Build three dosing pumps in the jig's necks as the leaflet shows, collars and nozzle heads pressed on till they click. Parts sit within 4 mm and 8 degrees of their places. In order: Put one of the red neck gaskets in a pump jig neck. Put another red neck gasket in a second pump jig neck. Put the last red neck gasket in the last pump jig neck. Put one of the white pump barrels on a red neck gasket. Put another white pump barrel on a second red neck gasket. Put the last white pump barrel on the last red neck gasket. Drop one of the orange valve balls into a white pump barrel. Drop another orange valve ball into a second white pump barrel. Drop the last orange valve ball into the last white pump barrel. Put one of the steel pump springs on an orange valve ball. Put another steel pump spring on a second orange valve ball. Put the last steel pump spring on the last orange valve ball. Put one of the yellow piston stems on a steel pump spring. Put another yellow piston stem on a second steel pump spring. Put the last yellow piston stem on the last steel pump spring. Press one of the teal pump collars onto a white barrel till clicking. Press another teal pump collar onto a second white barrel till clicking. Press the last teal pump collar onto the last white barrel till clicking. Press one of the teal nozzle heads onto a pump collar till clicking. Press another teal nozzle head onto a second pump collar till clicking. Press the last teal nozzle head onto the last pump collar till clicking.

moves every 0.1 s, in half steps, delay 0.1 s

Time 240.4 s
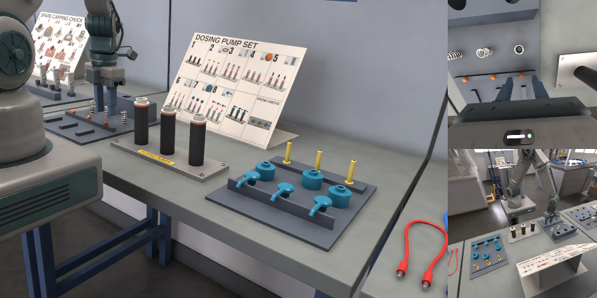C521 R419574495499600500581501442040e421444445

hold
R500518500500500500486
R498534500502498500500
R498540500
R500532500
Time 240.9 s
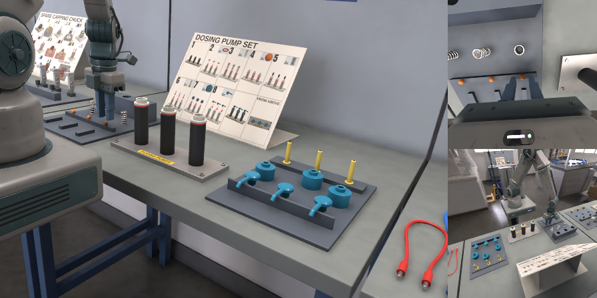C521 R419579496499600501582501443026e422446448

R502520498
hold
hold
hold
hold
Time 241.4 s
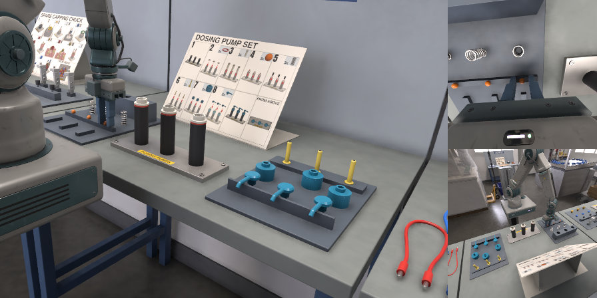C521 R419582495499600501582501443026e422448450

R500500500500500500483
hold
hold
R500500500500500500497
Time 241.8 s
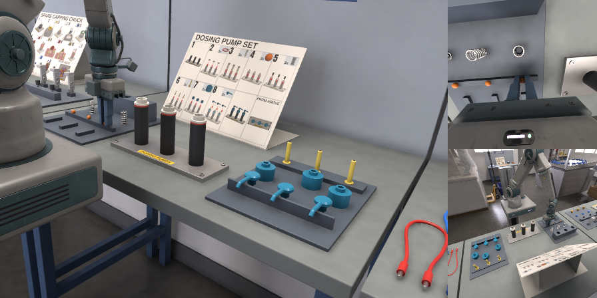C521 R419582495499600501582501443010e422448450

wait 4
R502474498
R509444494
R524416482
R541408470
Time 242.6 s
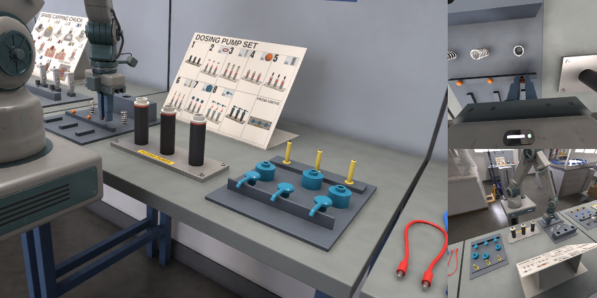C521 R420575495499600501582501443010e422442442

R558412457
R570424445
R580438439
R587450436
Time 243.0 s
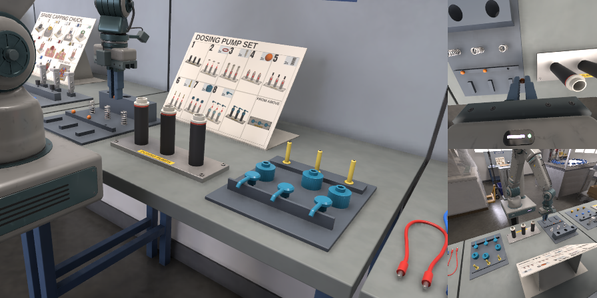C521 R431559487500600501582501443010e423435428

R589460435
R592468431
R594476429
R594482429
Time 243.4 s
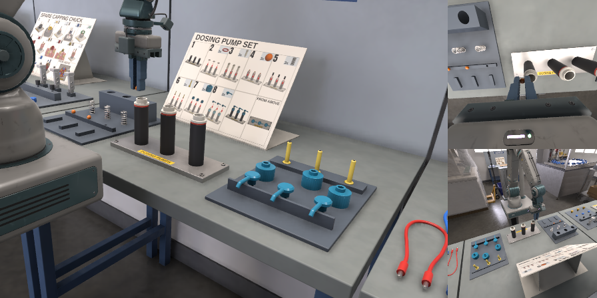C521 R449550473499600501582501443010e423431415

R594488429
R594494429
R596500428
R594506429
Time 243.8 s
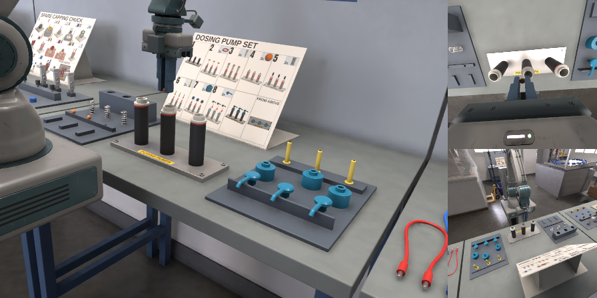C521 R470548457499600501582501443010e427430408

R582518439
R565528452
R538532473
R514530491
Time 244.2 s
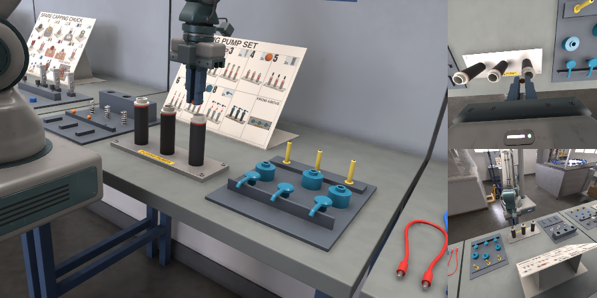C521 R485551446499600501582501443010e433432409

R500520500
hold
hold
hold
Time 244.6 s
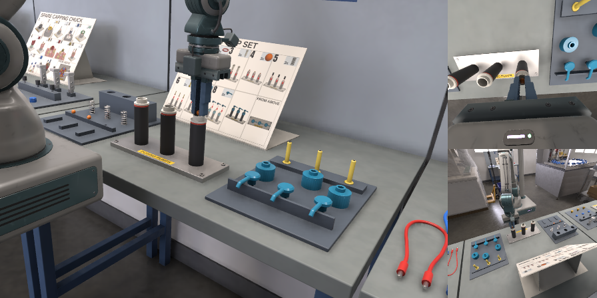C521 R487555445500600501582501443010e437433410

hold
hold
hold
R500500500500500500506
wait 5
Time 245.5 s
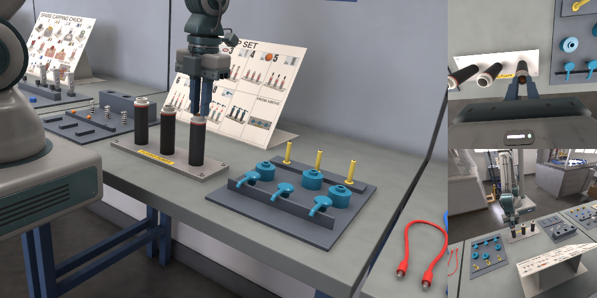C521 R487555445500600501582501443016e437433410

hold
hold
hold
hold
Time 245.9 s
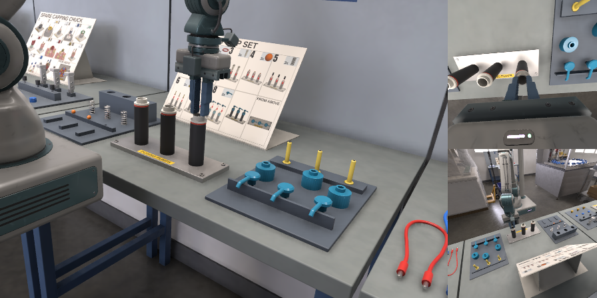C521 R487555445500600501582501443016e437433410

hold
R495478503500500500510
R486458509
R459456530
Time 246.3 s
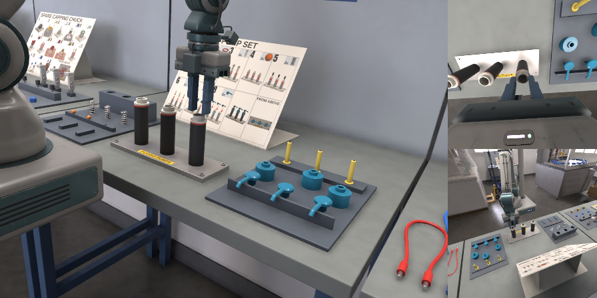C521 R485551446500600501582501443026e433432409

R433470549
R413484564
R409494567
R406504569
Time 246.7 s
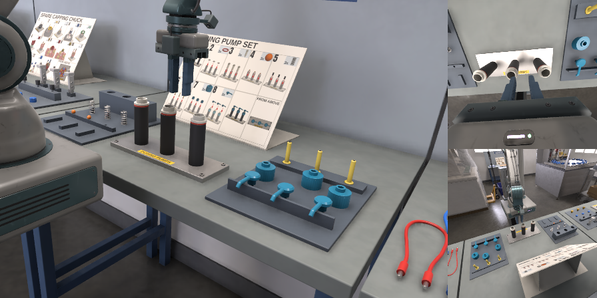C521 R472547456500600501582500443026e427430408

R408508569
R406510569500500500500
R406514569
R408518569
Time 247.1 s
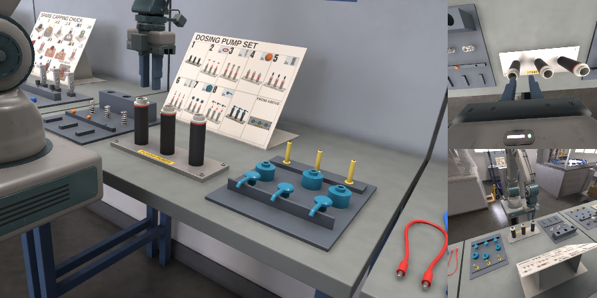C521 R453548470500600500582500442026e423430412

R408522569
R409522567
R409526567
R411530567500502500500
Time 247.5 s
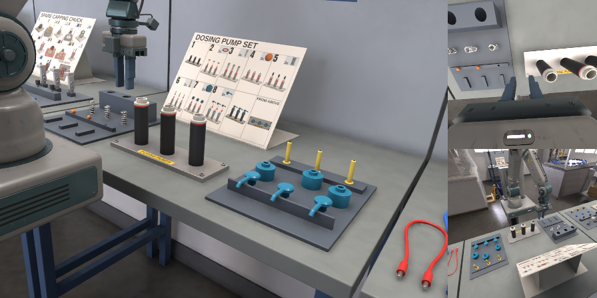C521 R434553484500600500582500442026e422432421

R411534565
R413538564500500500500
R416544562e489536573
R423556558e487542575
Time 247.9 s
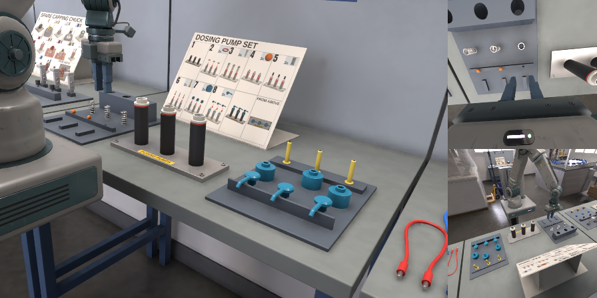C521 R414561499500600500581499442026e418439438

R435562550
R457558532
R478546516
R495526503
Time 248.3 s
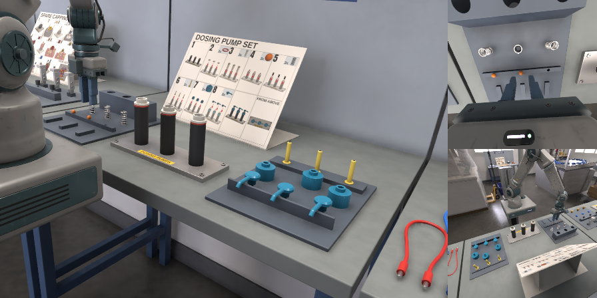C521 R404572506500600500581500442026e416446449

hold
hold
hold
hold
hold
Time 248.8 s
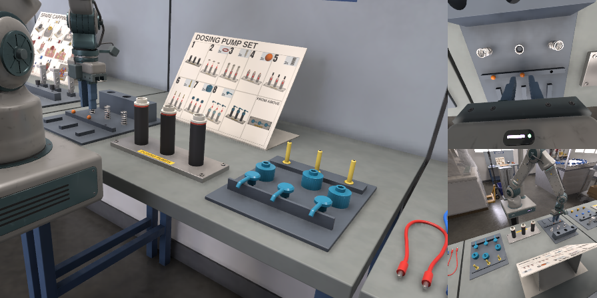C521 R404574506500600500581500442026e415448451

hold
R500518498
R500534498
R500542500
R500534500
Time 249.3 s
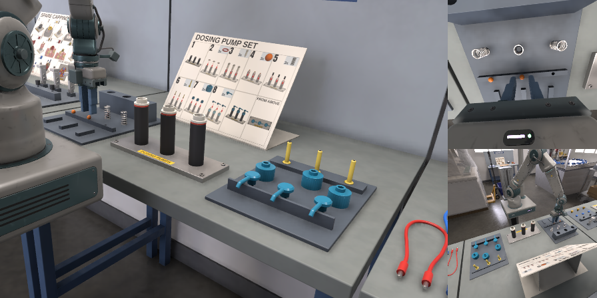C521 R404580506500600500582500442026e415450454

R500520500
hold
hold
hold
hold
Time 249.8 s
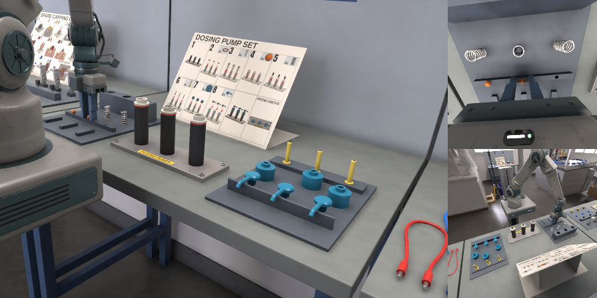C521 R404582506500600500581500442026e415452456

R500500498500500500483
hold
hold
R502500500500500500497
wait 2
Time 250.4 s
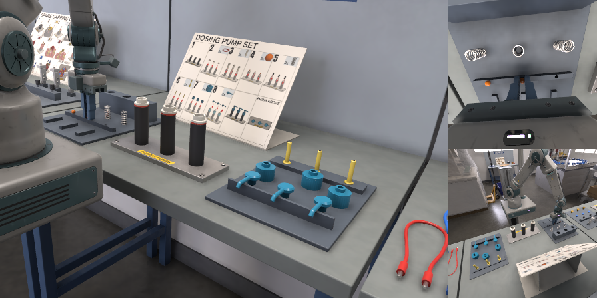C521 R404582506500600500581500442010e415452456

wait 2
R505478495
R515452489
R534432474
R553428460
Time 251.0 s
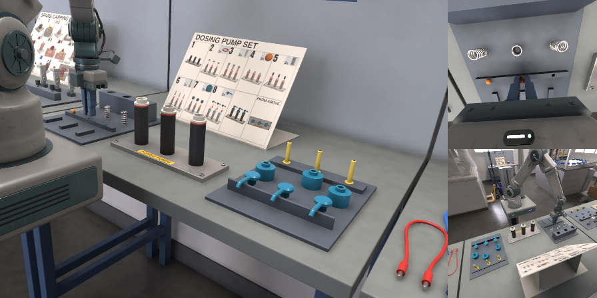C521 R405578505500600500581500442010e416449453

R567432451
R575438444
R578446440
R580452439
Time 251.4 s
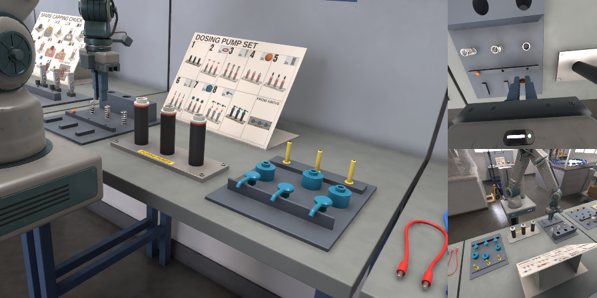C521 R418564496500600501581500442010e421439437

R582458437
R584462438
R584464438
R587468436
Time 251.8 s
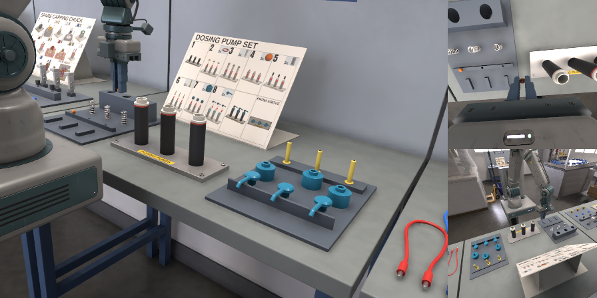C521 R434555483500600501582500442010e423433423

R587474434
R587478434
R587486434
R587494436500500500500
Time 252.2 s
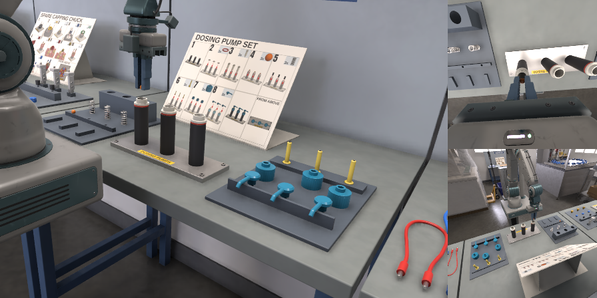C521 R452549470500600500582500442010e423430412

R572512447
R553526462
R527534479
R510532492
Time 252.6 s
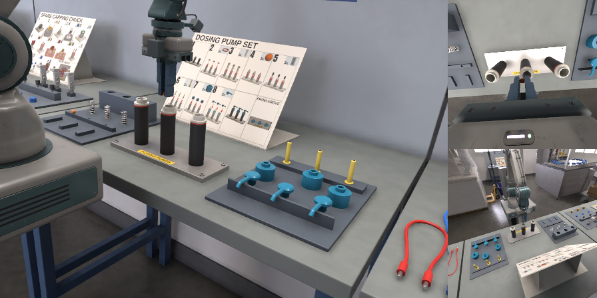C521 R467551459500600501582501442010e427430410

R502520500
hold
hold
hold
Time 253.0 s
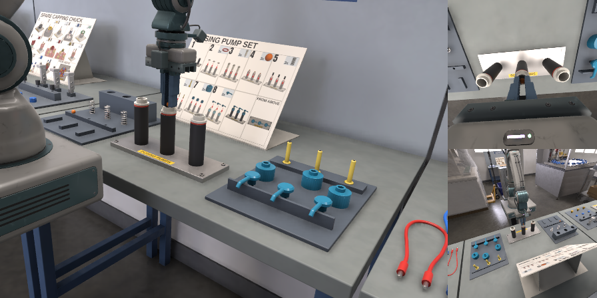C521 R468555458500600500582500442010e430432412

hold
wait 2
R500500500500500500506
hold
hold
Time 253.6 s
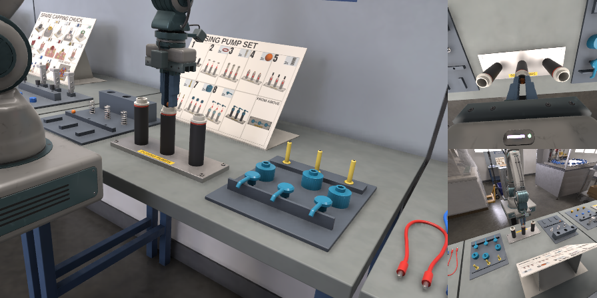C521 R468555458500600500582500442016e430431412

hold
hold
hold
hold
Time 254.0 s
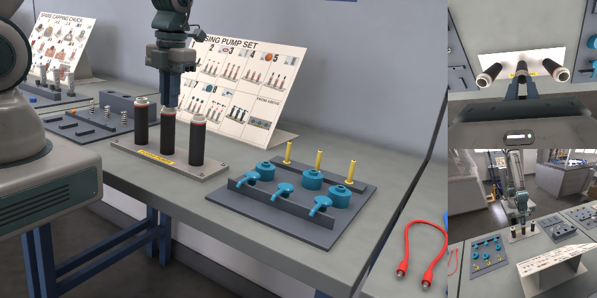C521 R468555458500600500582500442016e430432412

hold
R496480501500500500510
R488462508
R464460527
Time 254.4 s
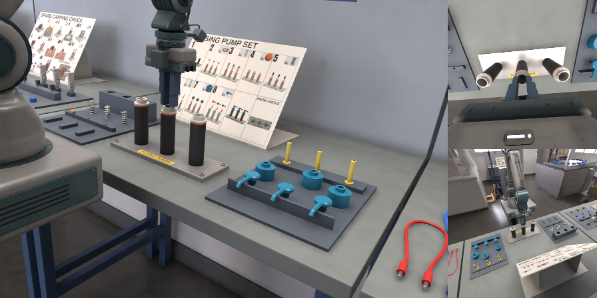C521 R468554458500600500582500442019e429431412

R437476546
R420494559
R413504564
R411512563
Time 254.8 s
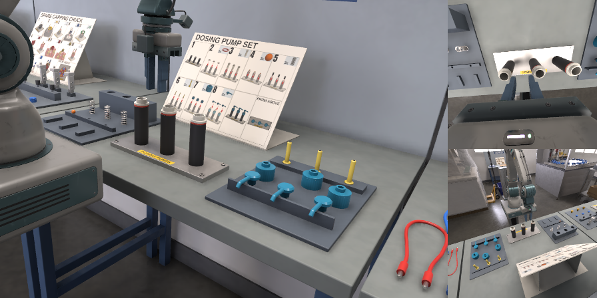C521 R457548466500600500582500442026e423430411

R411516565
R413518566
R413520566
R413524564
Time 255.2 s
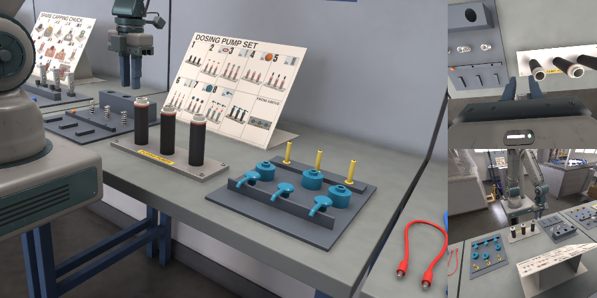C521 R439551479500600500582500442026e422431418

R413526564
R414528562
R416528562
R415530564
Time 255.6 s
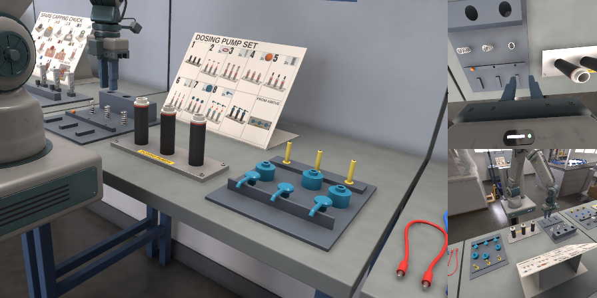C521 R421556493500600500581500442026e420436430

R415532564e484536568
R416536562
R418538561
R421540557
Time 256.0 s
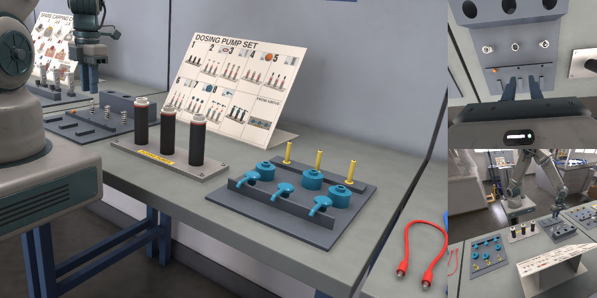C521 R404563506500600500581500442026e416443444

R430542551
R452540535
R473534521
R490520508
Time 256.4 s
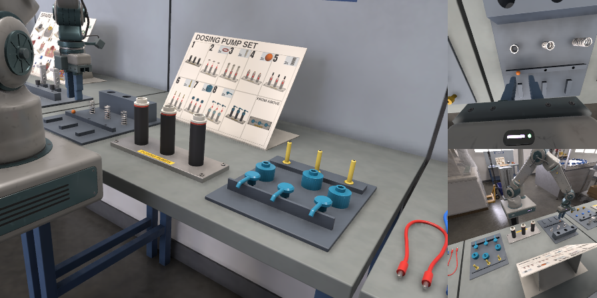C521 R389572516500600500581500442026e409453457

hold
hold
hold
R500500500
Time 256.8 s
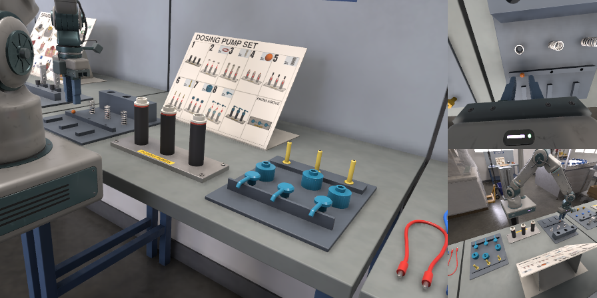C521 R388574517500600500581501442026e409453458

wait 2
R500516500
R498534498
R498542498
R500534500
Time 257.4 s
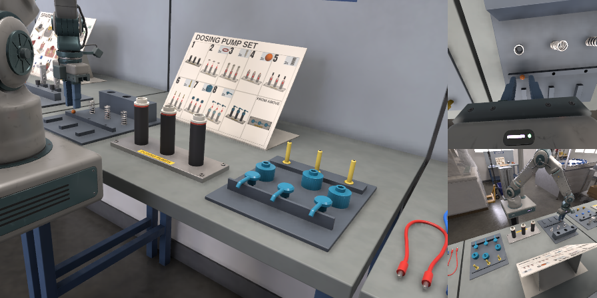C521 R388579517499600500581501442026e409455460

R502518500
hold
R500500500
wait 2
R500500500500498500483
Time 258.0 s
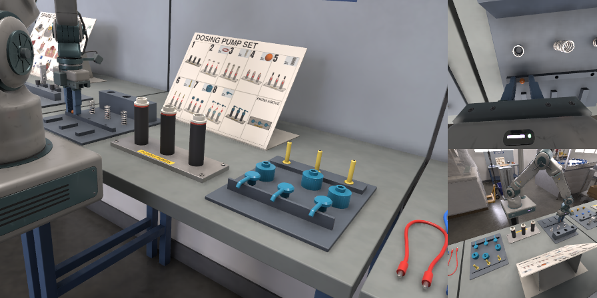C521 R388582517500600500581501442026e408457462

hold
hold
R500500500500500500497
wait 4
R512480490
